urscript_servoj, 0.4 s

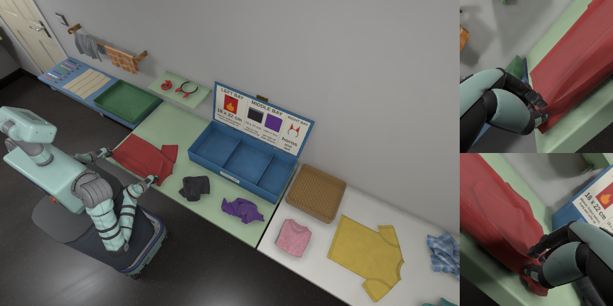R joints -24 24 -32 126 -19 -53 62, 297 -182 24, 34 -1 -94, 94 0 34, 0, tips 12 36 103, 20 46 104, 2 47 105. L joints -8 45 -51 127 -18 -71 96, 299 189 24, 34 0 -94, -94 0 -34, 0, tips 13 -38 102, 18 -49 105, 2 -46 104. Torso joints 323. Base. Camera -81 -924 1385, 48 28 -83, 51 -86 1
servoj([-0.4258, 0.4124, -0.5516, 2.1998, -0.3326, -0.9224, 1.0829]) # right
rq_move(255) # right
set_thumb([0.012, 0.036, 0.103]) # right
set_index([0.020, 0.046, 0.104]) # right
set_middle([0.002, 0.047, 0.105]) # right
servoj([-0.1362, 0.7773, -0.8920, 2.2157, -0.3201, -1.2359, 1.6747]) # left
rq_move(255) # left
set_thumb([0.013, -0.038, 0.102]) # left
set_index([0.018, -0.049, 0.105]) # left
set_middle([0.002, -0.046, 0.104]) # left
set_torso([0.323])
set_base([0.000, 0.000, 0.0000])

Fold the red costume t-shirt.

servoj([-0.4207, 0.4123, -0.5495, 2.1995, -0.3255, -0.9261, 1.0805]) # right
set_thumb([0.017, 0.061, 0.088]) # right
set_index([0.016, 0.029, 0.096]) # right
set_middle([0.004, 0.038, 0.100]) # right
servoj([-0.1342, 0.7792, -0.8901, 2.2142, -0.3177, -1.2336, 1.6743]) # left
set_thumb([0.017, -0.061, 0.089]) # left
set_index([0.017, -0.029, 0.096]) # left
set_middle([0.003, -0.038, 0.100]) # left
